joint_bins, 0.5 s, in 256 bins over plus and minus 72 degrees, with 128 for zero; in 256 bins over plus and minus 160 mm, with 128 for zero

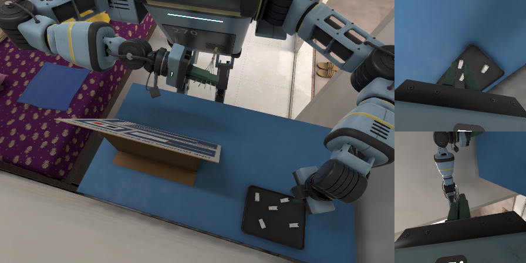R joints -51 146 85 128 59 -9 -53, 387 95 281, 4 98 -20, -1 -20 -98, 1. L joints 122 53 -98 79 92 -83 137, 587 402 63, 0 1 -100, 93 38 0, 18. Torso joints 339. Base. Camera 738 126 699, -42 -9 -90, -21 98 0

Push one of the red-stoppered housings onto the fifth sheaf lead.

128 128 128 128 128 128 128 0 127 128 128 127 128 129 128 42 128 128 128 128
